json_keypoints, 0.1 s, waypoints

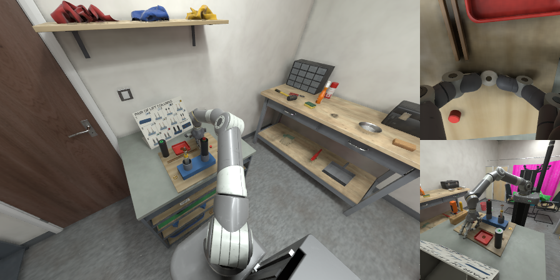R 705 -297 867, 3 -1 -100, 98 -21 3, 19, tips 0 -24 158, 30 115 165, 0 19 160, -30 116 164. Camera 7 107 1657, 59 -44 -68, -60 -80 0
{"arm": {"points": [701.8, -295.7, 987.4, 685.9, -292.5, 866.9, 724.1, -300.8, 868.1], "thumb": [0.0, -23.5, 157.9], "index": [30.3, 114.9, 164.6], "middle": [0.0, 18.9, 160.3], "ring": [-30.3, 116.3, 163.9]}}

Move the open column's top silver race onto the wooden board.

{"arm": {"points": [701.6, -295.7, 987.7, 687.8, -293.0, 867.2, 722.1, -300.5, 868.3], "thumb": [0.0, -21.6, 157.0], "index": [30.3, 115.0, 164.5], "middle": [0.0, 16.8, 159.3], "ring": [-30.3, 115.0, 164.2]}}
